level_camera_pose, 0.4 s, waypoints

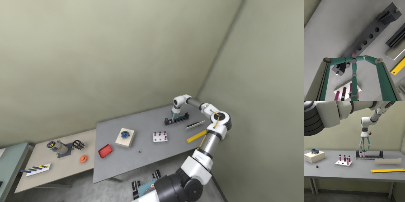R 236 963 591, 0 100 0, 48 0 -88, 11, tips 0 -12 199, 9 6 199, -12 7 199. Base. Camera 1061, 0 75 66, 100 0 0
R559741398500600500548500412011t500500500i500500500m500500500 B500500500

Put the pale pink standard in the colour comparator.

R559744398500600500548500412000t500511497i487492494m514491494
